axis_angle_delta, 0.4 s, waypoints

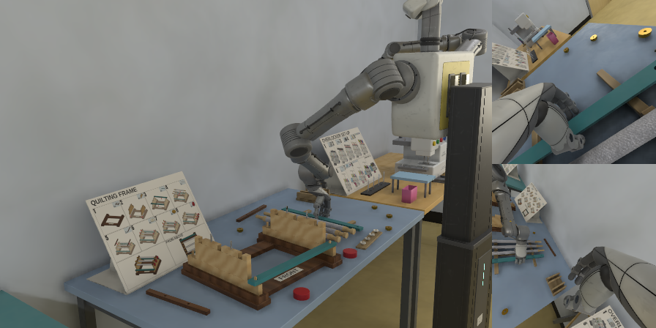R 533 -427 533, -1 0 -100, 77 64 -1, 31, tips 15 27 134, 25 74 136, 6 74 136, -11 74 131. L 529 -39 25, 0 17 -99, -2 99 17, 41, tips 14 -22 134, 25 -79 135, 7 -80 135, -11 -80 132. Base. Camera -686 1620 739, 69 -69 -22, -71 -71 -3

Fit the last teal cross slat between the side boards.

right position: 0.0 0.0 0.0; gripper: 3.1; thumb: 0.0 -0.1 0.0; index: 0.0 0.0 0.0; middle: 0.0 -0.1 0.0
left position: 0.0 0.0 0.0; gripper: 2.8; thumb: 0.1 -0.6 0.0; index: 0.0 0.8 0.0; middle: 0.0 0.8 0.0; ring: 0.0 1.0 0.0
base: 0.0 0.0 0.0
